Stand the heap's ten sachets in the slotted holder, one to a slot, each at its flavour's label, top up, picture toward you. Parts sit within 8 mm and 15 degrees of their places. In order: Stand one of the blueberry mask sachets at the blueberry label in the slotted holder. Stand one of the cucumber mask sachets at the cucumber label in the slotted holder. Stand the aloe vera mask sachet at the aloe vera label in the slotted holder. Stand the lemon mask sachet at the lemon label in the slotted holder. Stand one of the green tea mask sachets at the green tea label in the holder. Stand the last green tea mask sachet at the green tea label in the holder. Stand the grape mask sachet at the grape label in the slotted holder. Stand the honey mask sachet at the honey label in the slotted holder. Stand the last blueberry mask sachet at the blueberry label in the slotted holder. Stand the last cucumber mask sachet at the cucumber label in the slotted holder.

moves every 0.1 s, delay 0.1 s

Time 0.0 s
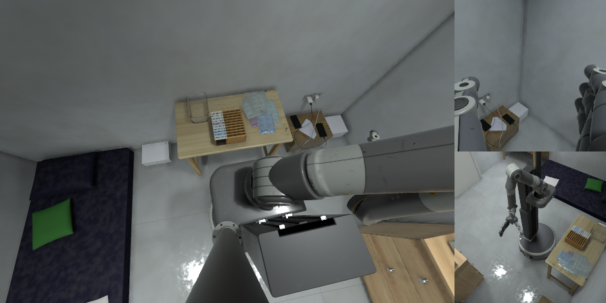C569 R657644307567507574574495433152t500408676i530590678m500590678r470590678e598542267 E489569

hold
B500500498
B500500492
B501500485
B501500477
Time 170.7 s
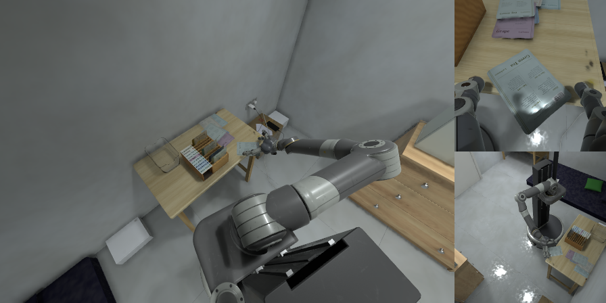C555 R547720411438562548566508575138t500418677i530624657m500579679r470624658e612607309 E472555

R532502476496505511500t500507499m500490499e511511470
R528503479495506512500t500506499m500490499
R520504486495507513500t500506500m500488500
R511505493495507514500t500507500m500487500e502511496
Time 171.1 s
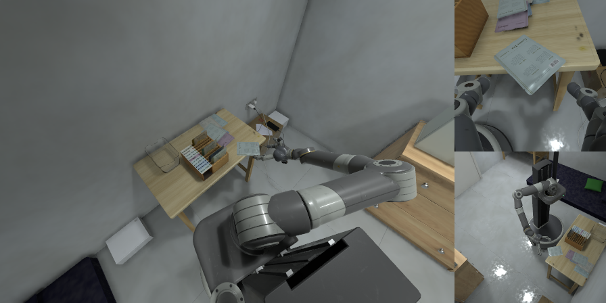C555 R560721401433555550570524567118t500426676i530624657m500567678r470624658e616613298 E472555

R506505497494508515500t500508500m500487500e498506509
R503505500494508515500t500509500m500488500e497506513
R502505501494508515500t500509500m500488500e497507512
R503505501494509515500t500509500m500488500e497508512
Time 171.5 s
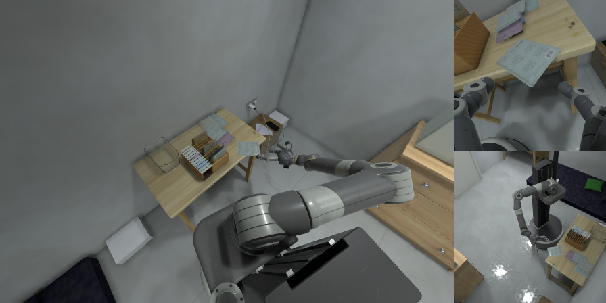C555 R563723400428544554569546556095t500434676i530624657m500552678r470624658e615615303 E472555

R502506500494509515500t500509500m500488500e496507514
R502505500494508515500t500510500m500488500e495507516
R502506500494509515500t500510500m500488500e496509512
R501506500494509516500t500510500m500488500
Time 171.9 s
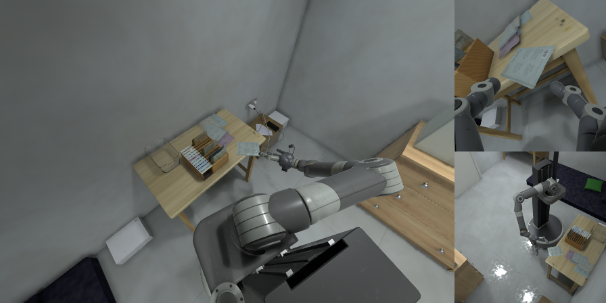C555 R564725400426532559562566541071t500444676i530624657m500538678r470624658e613618309 E472555

R501505500494509516500t500511500m500489500e498514505
R501506500494509515500t500512500m500495500e497513507
R499508500494509515500t500512500m500496500e499516500
R499509499494509515500t500512500
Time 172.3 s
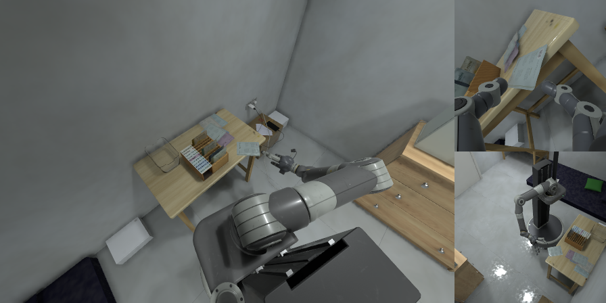C555 R565728400429521567549583526048t500456676i530624657m500527678r470624658e612626310 E472555

R498508499494508515500t500512500e499518499
R498507500494508515500t500505500e496514507
R498508500494509515500t500501499i500497503m500496499r500499501e496514506
R498509500494509515500t500504499i500501500m500499500r500501499e498517499
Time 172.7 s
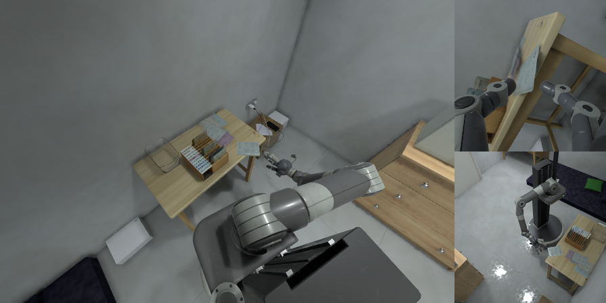C555 R564731400434512574531594512036t500466676i530624657m500526678r470624658e611632312 E472555

R497508501494508514500t500503499i500500501m500498499r500500499
R495506504495507513500i500497503m500499500r500499501
R491503509496506510500t500502500r500498502
R488502513497505506500t500499501i500501499m500501501r500503497
